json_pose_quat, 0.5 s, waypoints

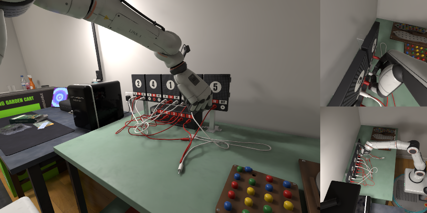R 740 -118 893, 43 31 -85, -1 -94 -35, 0, tips 24 55 154, 26 80 156, 9 62 92, -14 58 81, -31 58 74. Base. Camera 131 -386 1097, 77 58 -28, 59 -81 -6
{"arm": {"position": [0.740, -0.118, 0.893], "rotation": [0.174, -0.960, 0.043, -0.216], "gripper": 0.000, "thumb": [0.024, 0.055, 0.154], "index": [0.026, 0.080, 0.156], "middle": [0.009, 0.062, 0.092], "ring": [-0.014, 0.058, 0.081], "little": [-0.031, 0.058, 0.074]}, "base": [0.000, 0.000, 0.000]}

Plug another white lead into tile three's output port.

{"arm": {"position": [0.754, -0.116, 0.896], "rotation": [0.174, -0.960, 0.041, -0.217], "thumb": [0.028, 0.079, 0.139], "index": [0.032, 0.054, 0.140], "middle": [0.009, 0.064, 0.089], "ring": [-0.015, 0.060, 0.080], "little": [-0.030, 0.059, 0.072]}}
